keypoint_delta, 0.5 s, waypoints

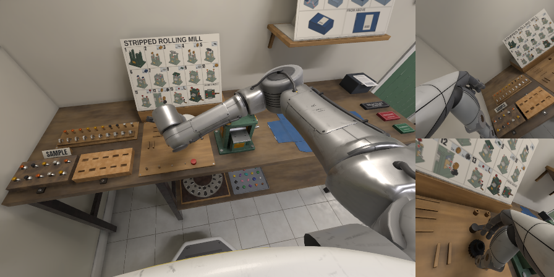R -90 558 463, 0 100 0, 44 0 90, 46, tips 13 20 134, 26 82 136, 7 82 136, -11 44 71. L -567 155 219, 0 100 0, 16 0 -99, 104, tips 9 10 133, 25 -112 135, 6 -113 135, -11 -113 131. Base. Head -9 51. Camera 600, 0 78 62, 100 0 0

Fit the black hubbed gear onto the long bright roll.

R500525501497499497501500505t500500499r500500499 L500500500500500500500500500 B500500500
